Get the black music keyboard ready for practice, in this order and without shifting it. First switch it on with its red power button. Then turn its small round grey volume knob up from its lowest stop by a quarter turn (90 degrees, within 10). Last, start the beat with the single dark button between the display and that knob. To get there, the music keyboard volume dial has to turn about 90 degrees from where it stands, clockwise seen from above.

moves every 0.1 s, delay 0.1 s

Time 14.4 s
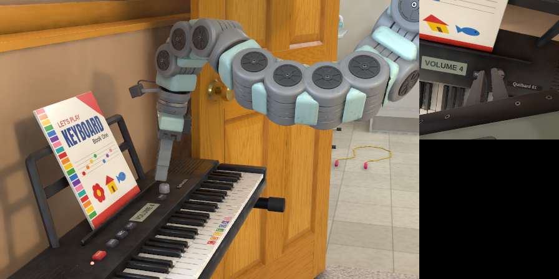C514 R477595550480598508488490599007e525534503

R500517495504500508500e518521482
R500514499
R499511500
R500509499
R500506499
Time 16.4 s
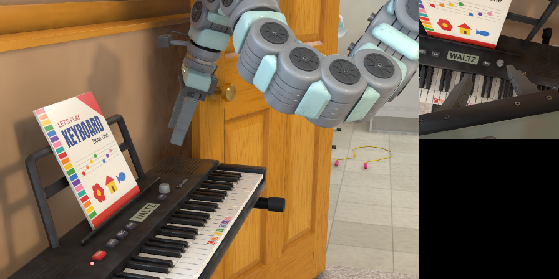C514 R486569543468594513489483598074e527520487

R500500501
hold
hold
hold
hold
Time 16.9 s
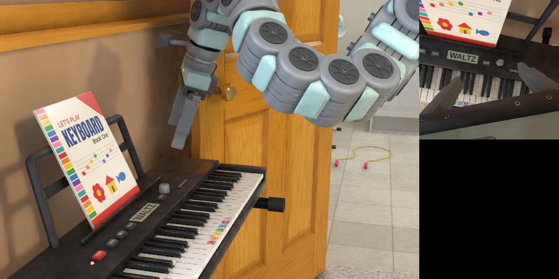C514 R486569544469594513489483598110e527520487

hold
hold
hold
hold
hold
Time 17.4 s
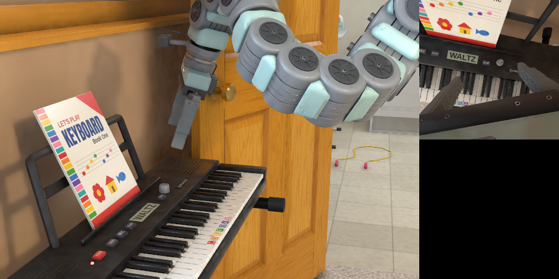C514 R486569544469594513489483598110e527520487

hold
hold
hold
hold
hold
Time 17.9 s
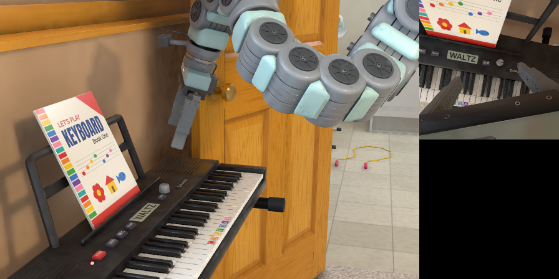C514 R486569544469594513489483598110e527520487

done
